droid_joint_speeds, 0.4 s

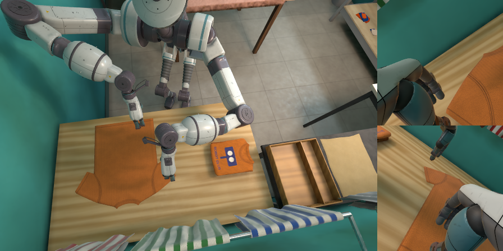R joints -18 140 56 137 62 -55 84, 591 -36 882, 0 -1 -100, 92 38 0, 38, tips 21 29 153, 30 87 154, 6 87 154. L joints 105 41 -56 107 41 -103 70, 819 196 892, 0 0 -100, -92 -39 0, 38, tips 21 -29 153, 30 -87 155, 6 -87 154. Torso joints 268. Base. Camera 885 291 1814, -33 -5 -94, -24 97 3

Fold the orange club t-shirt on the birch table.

[-0.27, 0.07, 0.19, 0.02, -0.16, -0.19, 0.12, 0.69, 0.000, 0.000, 0.000, 0.000, 0.000, 0.000, 0.000, 0.000, 0.000, -0.05, -0.05, -0.05, -0.10, -0.09, 0.09, 0.02, 0.68, 0.000, 0.000, 0.000, 0.000, 0.000, 0.000, 0.000, 0.000, 0.000, -0.002, 0.000, 0.000, 0.000]
